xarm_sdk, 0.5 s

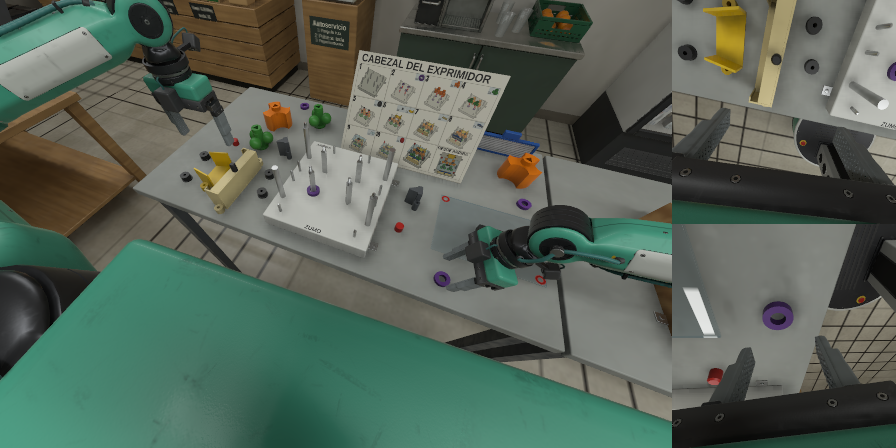R 387 -161 884, -7 39 -92, -98 -17 0, 65. L 455 453 1054, 0 -1 -100, 0 -100 1, 110. Base. Camera 115 28 1387, 52 17 -84, 32 -95 0
right.set_servo_cartesian([386.8, -161.1, 884.5, -179.9, 23.5, -80.0])
right.set_gripper_position(501)
left.set_servo_cartesian([455.4, 452.8, 1054.5, 179.5, 0.2, 0.2])
left.set_gripper_position(850)
base.move(0.0, 0.0, 0.0)

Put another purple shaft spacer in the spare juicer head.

right.set_servo_cartesian([389.2, -164.3, 882.9, -180.0, 23.7, -80.1])
left.set_servo_cartesian([458.1, 449.1, 1054.8, 179.8, 0.4, 0.2])
base.move(-1.8, 1.5, 0.0)
